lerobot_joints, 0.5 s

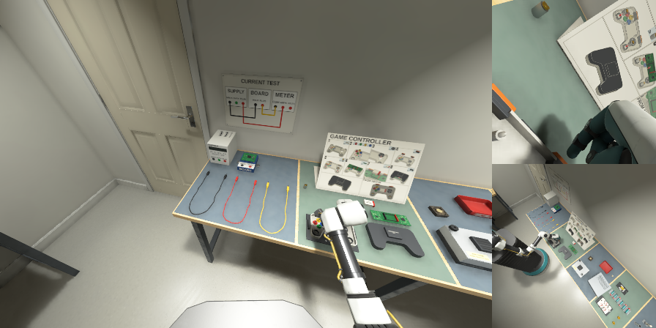R joints 7 20 95 -11 -68 13, 468 -437 40, -7 -37 -93, 96 -26 3, 8, tips 15 30 124, 16 63 125, 6 43 74, -10 40 66, -21 39 59. Torso joints 380. Base. Camera 85 -5 691, 76 -1 -66, -1 -100 0
{"j1.pos": 7.1, "j2.pos": 19.7, "j3.pos": 94.8, "j4.pos": -10.6, "j5.pos": -68.2, "j6.pos": 12.9, "grip.pos": 8, "thumb_x.pos": 15.3, "thumb_y.pos": 30.2, "thumb_z.pos": 124.3, "index_x.pos": 15.5, "index_y.pos": 62.9, "index_z.pos": 125.0, "middle_x.pos": 6.3, "middle_y.pos": 43.3, "middle_z.pos": 74.0, "ring_x.pos": -9.6, "ring_y.pos": 40.1, "ring_z.pos": 65.6, "little_x.pos": -21.4, "little_y.pos": 38.9, "little_z.pos": 59.3, "t1.pos": 380.5, "forward.pos": 0.0, "left.pos": 0.0, "turn_left.pos": 0.0}

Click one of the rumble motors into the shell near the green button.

{"j1.pos": 17.5, "j2.pos": 18.5, "j3.pos": 93.4, "j4.pos": -6.9, "j5.pos": -78.6, "j6.pos": 20.8, "grip.pos": 16, "thumb_x.pos": 15.3, "thumb_y.pos": 25.1, "thumb_z.pos": 124.3, "index_x.pos": 15.5, "index_y.pos": 67.9, "index_z.pos": 125.0, "middle_x.pos": 6.2, "middle_y.pos": 43.8, "middle_z.pos": 73.4, "ring_x.pos": -9.6, "ring_y.pos": 39.8, "ring_z.pos": 65.1, "little_x.pos": -21.6, "little_y.pos": 39.5, "little_z.pos": 59.1, "t1.pos": 380.5, "forward.pos": 0.0, "left.pos": 0.1, "turn_left.pos": 0.0}
